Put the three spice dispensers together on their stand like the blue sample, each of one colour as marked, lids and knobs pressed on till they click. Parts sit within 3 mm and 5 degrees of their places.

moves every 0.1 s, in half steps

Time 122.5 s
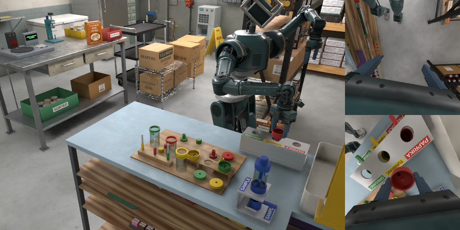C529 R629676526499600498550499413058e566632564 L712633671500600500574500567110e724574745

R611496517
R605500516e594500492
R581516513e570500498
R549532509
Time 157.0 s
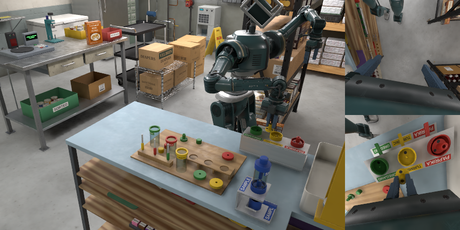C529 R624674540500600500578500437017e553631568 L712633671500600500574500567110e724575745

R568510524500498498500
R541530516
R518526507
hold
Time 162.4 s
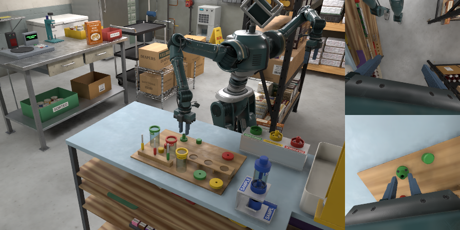C529 R519706572500600499578499438029e509598624 L712633671500600500574500567110e724574745

R500528500
R500514500
hold
R500502500
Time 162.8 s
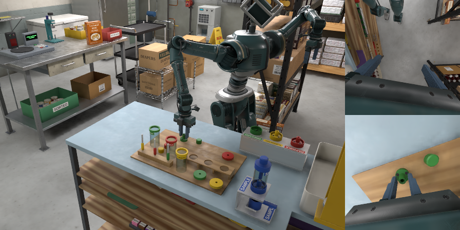C529 R519710572500600499578500438029e509600621 L712633671500600500574500567110e724574745

R500500500500500500497
hold
R500500500500500500497
hold
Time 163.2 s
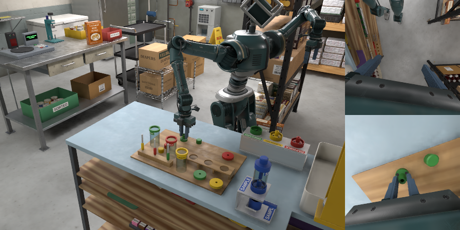C529 R519710572500600499578500438023e509600621 L712633671500600500574500567110e724574745

R500500500500500500497
hold
R500500500500500500497
hold
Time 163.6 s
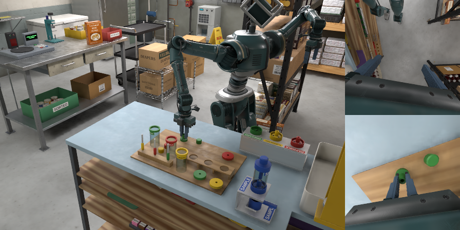C529 R519710572500600499578500438018e509600621 L712633671500600500574500567110e724574745

R500500500500500500497
hold
R502494500
R510470499500496500500
R524444497500490500500e500480528
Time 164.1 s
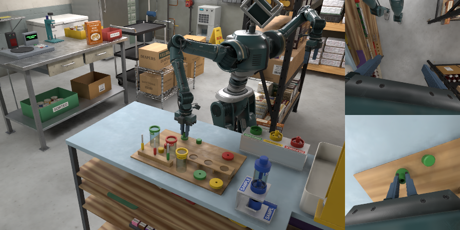C529 R521706572500600499580500439018e509598623 L712633671500600500574500567110e724574745

R550434493500482500500e501480522
R575438485500472500500e504484504
R589448483500466500500e505492488
R597454482500464500500
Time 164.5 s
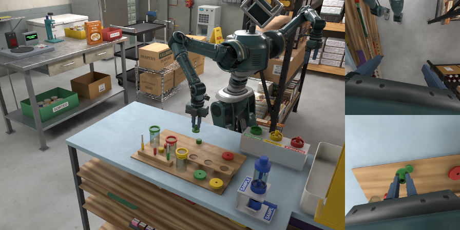C529 R537693569500600499591500458018e509595624 L712633671500600500574500567110e724575745

R599458484500464500500
R599460484500464500500
R599462482500462500500
R599466482502462500500
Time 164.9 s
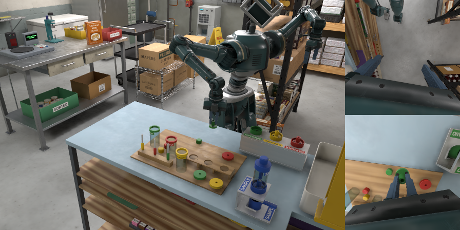C529 R559684565500600499599500484018e511597615 L712633671500600500574500567110e724574745

R597470482502464500500
R597472482500464498500
R599476482500464498500
R599478482500462500500
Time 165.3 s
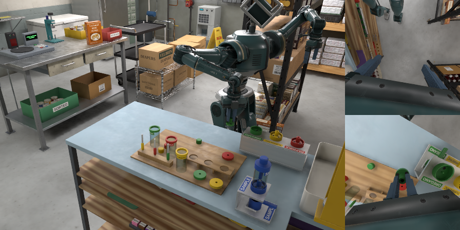C529 R581679562500600500599500512018e516606600 L712633671500600500574500567110e724574745

R599478482500462500500
R599478482498464500500
R599480482498464500500
R593486482500466500500
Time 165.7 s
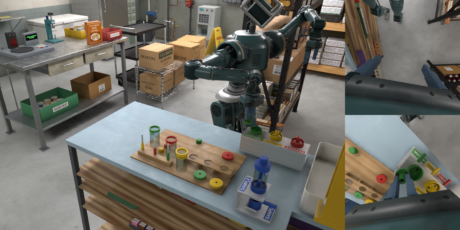C529 R602674558500600500592501539018e529619582 L712633671500600500574500567110e724574745

R571506486500474500500
R548526491500482500500
R522524499
Re502498498
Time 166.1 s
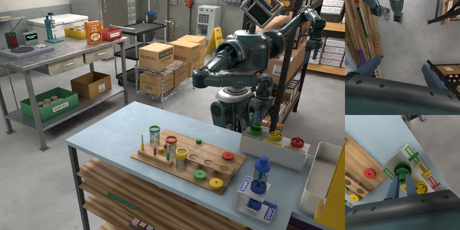C529 R611678557499600500587501549018e539627575 L712633671500600500574500567110e724575745

hold
hold
R500510500500500498500
R500520500
